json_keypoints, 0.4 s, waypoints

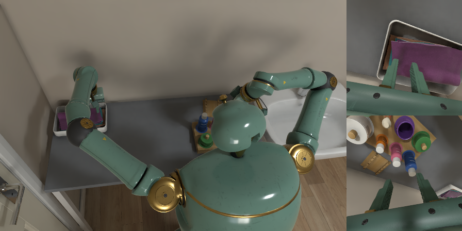R 409 -99 221, 32 26 -91, -64 77 0, 48. L 636 433 82, 1 4 -100, 2 100 4, 25. Base. Camera -149 337 996, 58 -21 -79, -27 -96 6
{"right": {"points": [370.6, -130.6, 330.5, 430.6, -125.3, 221.2, 386.8, -72.9, 221.1]}, "left": {"points": [635.4, 427.9, 202.0, 636.8, 455.4, 83.1, 635.9, 410.6, 81.2]}, "base": [0.0, 0.0, 0.000]}

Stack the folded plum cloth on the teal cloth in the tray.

{"right": {"points": [370.0, -130.5, 330.7, 430.2, -125.2, 221.5, 386.4, -72.8, 221.3]}, "left": {"points": [600.3, 447.1, 231.6, 618.2, 479.9, 114.0, 613.8, 422.3, 111.5]}}
